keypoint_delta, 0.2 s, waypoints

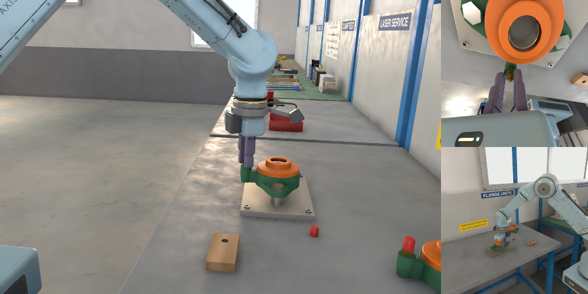R 58 239 723, 0 100 0, 36 0 -93, 16. Camera 313, 1 28 96, 100 -2 0

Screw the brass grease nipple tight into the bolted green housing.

R504499502481501493517501508
